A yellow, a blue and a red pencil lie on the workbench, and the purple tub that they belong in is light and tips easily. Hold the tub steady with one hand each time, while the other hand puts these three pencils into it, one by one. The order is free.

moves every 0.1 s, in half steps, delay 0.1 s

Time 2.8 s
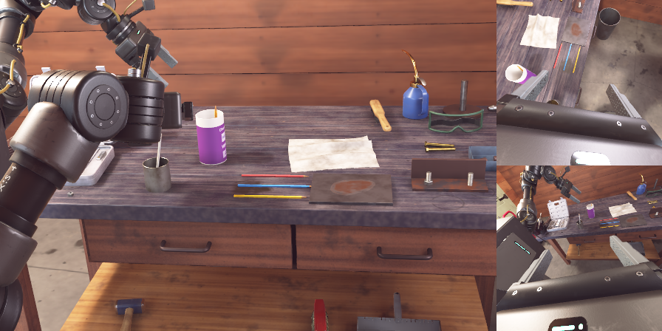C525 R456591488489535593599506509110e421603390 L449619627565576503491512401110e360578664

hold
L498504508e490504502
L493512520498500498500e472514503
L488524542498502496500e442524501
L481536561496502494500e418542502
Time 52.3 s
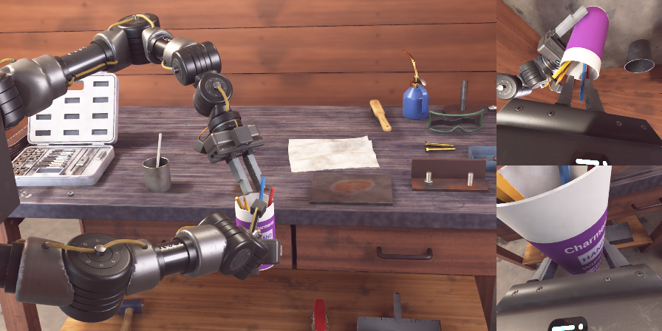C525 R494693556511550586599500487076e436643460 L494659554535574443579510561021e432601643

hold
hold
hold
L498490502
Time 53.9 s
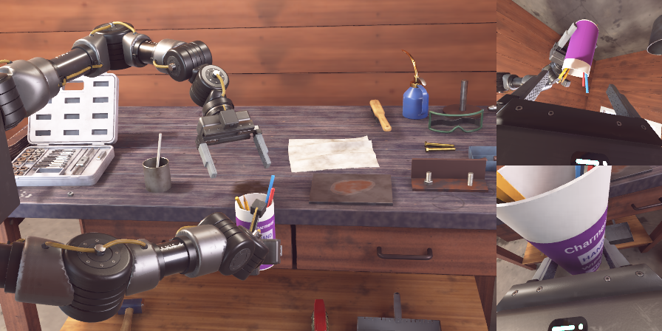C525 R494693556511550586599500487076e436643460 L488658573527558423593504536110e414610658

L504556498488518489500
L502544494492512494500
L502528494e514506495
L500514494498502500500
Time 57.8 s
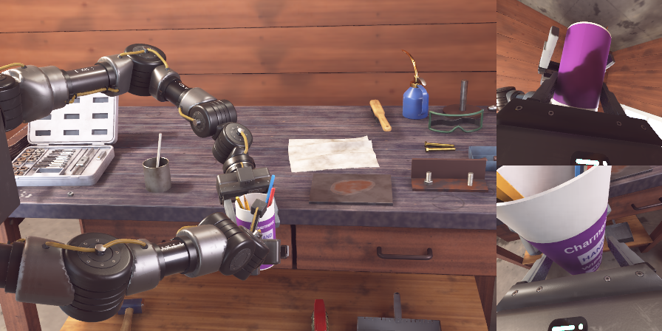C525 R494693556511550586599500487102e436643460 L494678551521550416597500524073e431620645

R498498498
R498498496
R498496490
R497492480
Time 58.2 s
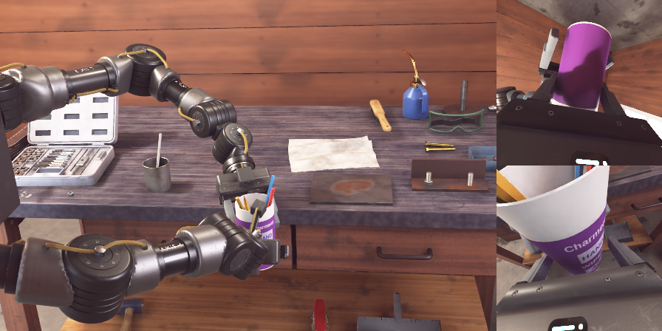C525 R494692555511550586599500487102e436643459 L494678551521550416597500524073e430620645

R496486464 L500496506500498500500e500488502
R492478448 L501492518e494488508
R491472434 L500486540500494500500
R489468423 L501482566500490500500
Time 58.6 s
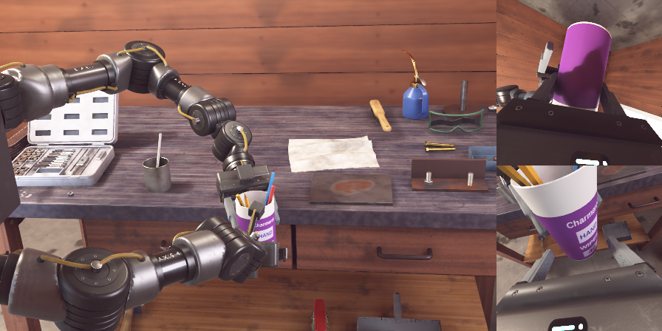C525 R493689547512550586599500487102e437643450 L494677554522550416597500525073e430618646

R487468421 L500478590500486500500
R487468425 L499476604500484500500
R491474438 L495478612500482500500
R494480456 L495478612500480500500
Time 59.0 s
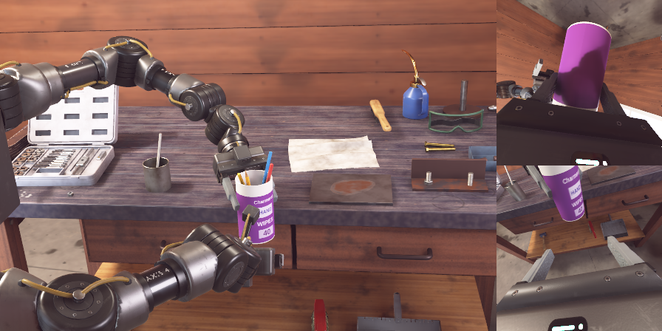C525 R491682530512550586599500487102e435642429 L494673576532550419593500537073e416616657

R497488476 L493482614500480500500
R496496490 L491484614500480500500
L489486616500480500500
L489488614500480500500
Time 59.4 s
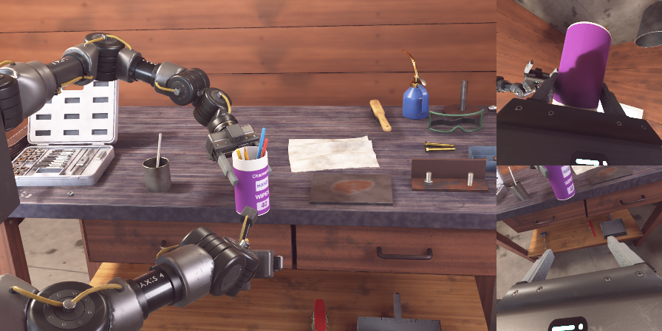C525 R490681527511550586599500487102e435641426 L492669599543550425587500550073e400615664

R500500500 L485490613500480500500
L483492615500478500500
L483494615500478500500
L481496615500478500500
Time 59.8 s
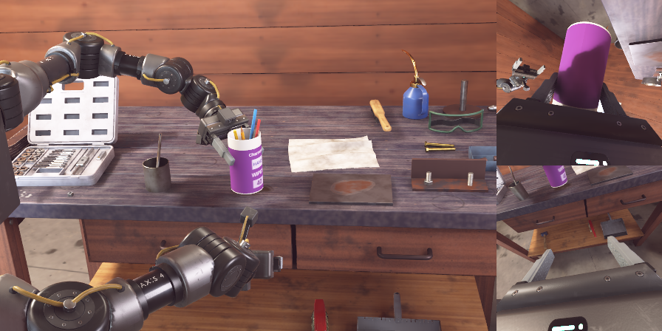C525 R490681527511550586599500487102e435641426 L489668623554550432578500562073e388614668

L479498613500480500500
L479498613500480500500e458506506
L477502613500480500500
L475502613500478500500
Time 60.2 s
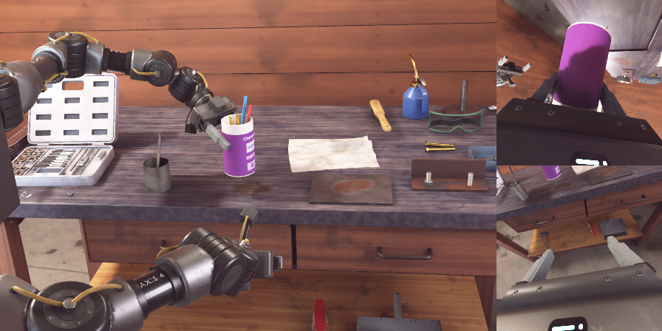C525 R490681527511550586599500487102e435641426 L485667643562550439570500571073e380614670

L473508613500478500500
L471508613500478500500
L467514611500478500500
R500500500 L465518607500480500500
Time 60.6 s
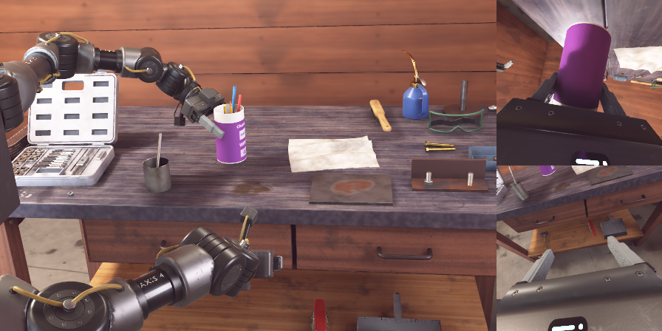C525 R490681527511550586599500487102e435641426 L479669670571550451557500582073e372615670

L461524604502480500500
L456530600502480500500
L454538584500484500500
L459542564500488500500
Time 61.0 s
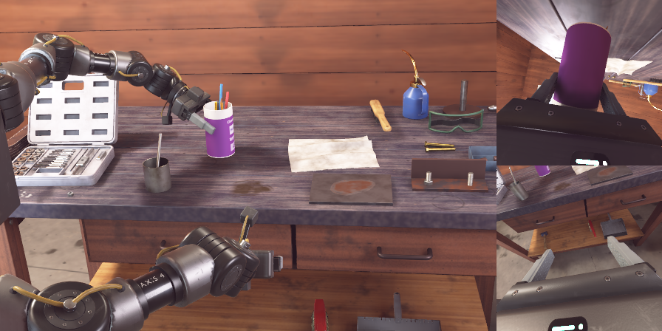C525 R490681527511550586599500487102e435641426 L470676690577550461546500589073e370616670

L470540545500492500500
L481534525
L492524510
L498514502
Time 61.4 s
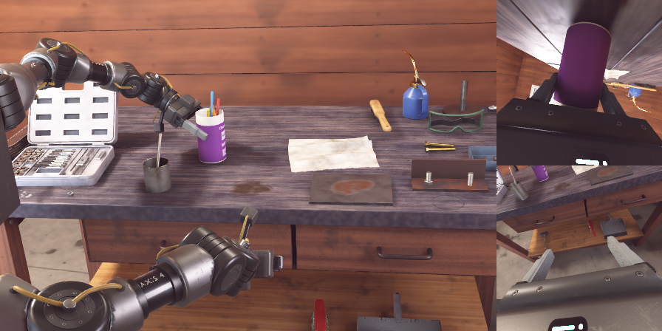C525 R490681527511550586599500487102e435641426 L465682696578550463542500591073e370619670

L500506498
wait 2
L498504500
hold
L500500500500500500500
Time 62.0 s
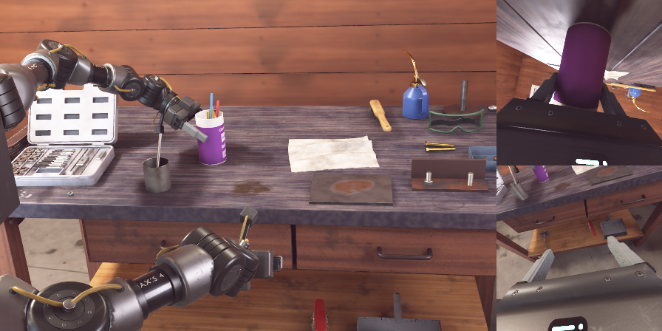C525 R490681527511550586599500487102e435641426 L465683696579550463542500591073e371620670

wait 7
L500500500500500500529
hold
hold
hold
hold
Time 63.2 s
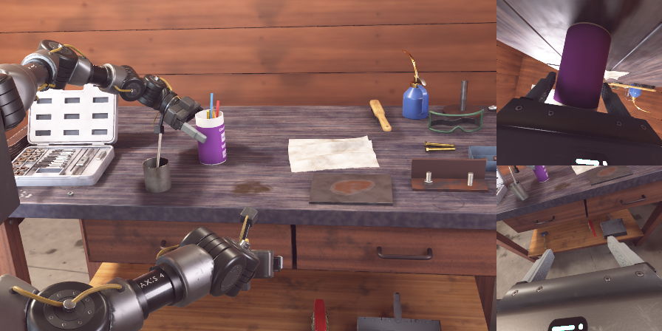C525 R490681527511550586599500487102e435641426 L465683696579550463542500591092e371620670

hold
hold
L496500500
L490500504
L480494509
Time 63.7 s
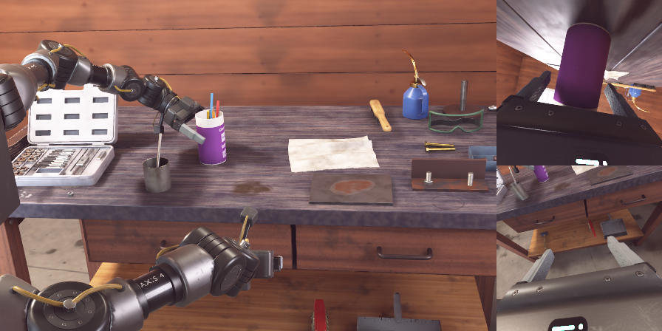C525 R490681527511550586599500487102e435641426 L465683696579550463542500591102e370620670

L467486515
L451474522
L437464527
L433448531
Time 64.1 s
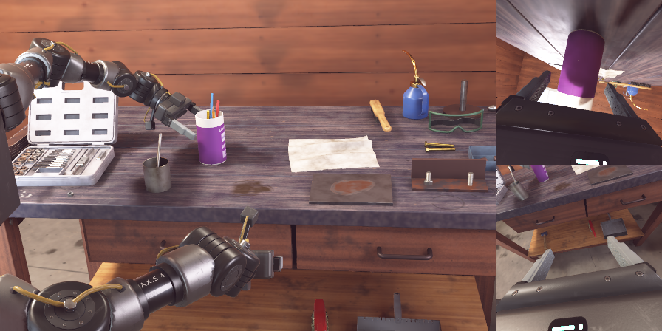C525 R490681527511550586599500487102e435641426 L457680700579550463542500591102e366619670

L433436531
L437424527500500500500
L443420525
L449422522
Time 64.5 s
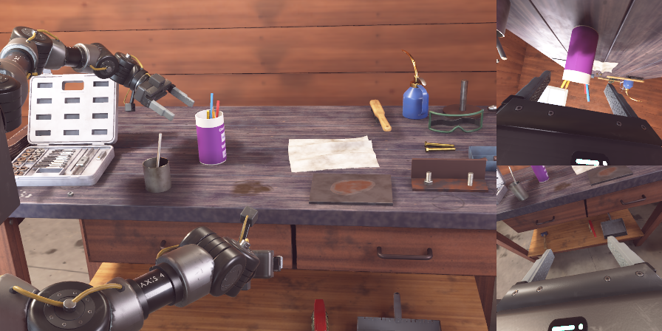C525 R490681527511550586599500487102e435641426 L442665707579550464542500591102e355608670

L455430522500500500500
L467450515
L479468511
L492486504
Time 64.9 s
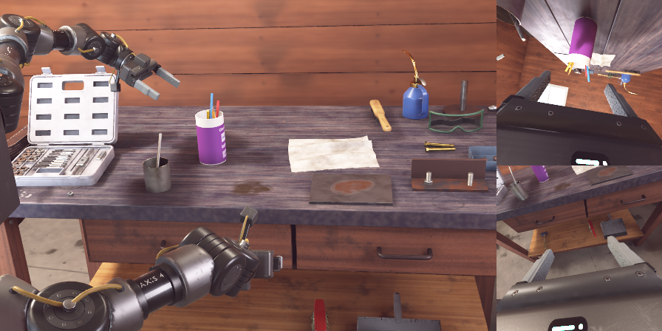C525 R490681527511550586599500487102e435641426 L435654710579550464542500591102e351603669

hold
hold
hold
hold
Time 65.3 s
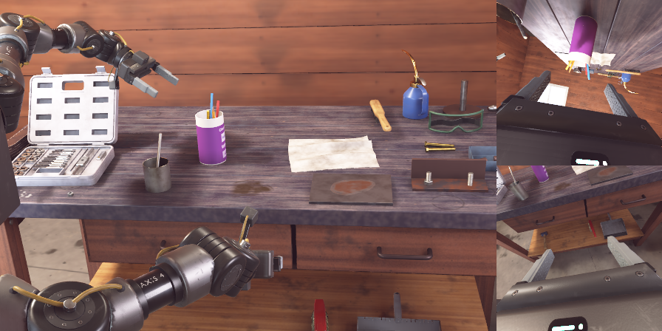C525 R490681527511550586599500487102e435641426 L435653710579550464542500591102e351602669

hold
hold
hold
hold
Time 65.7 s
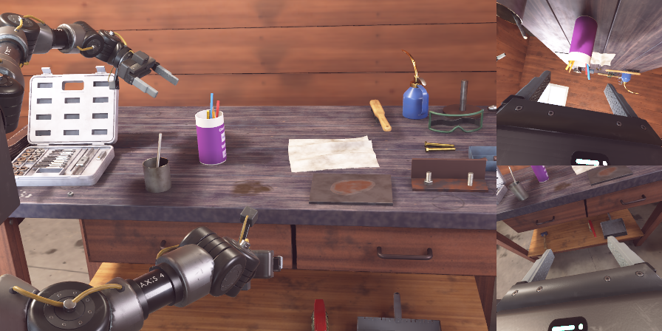C525 R490681527511550586599500487102e435641426 L435653710579550464542500591102e351602669

done
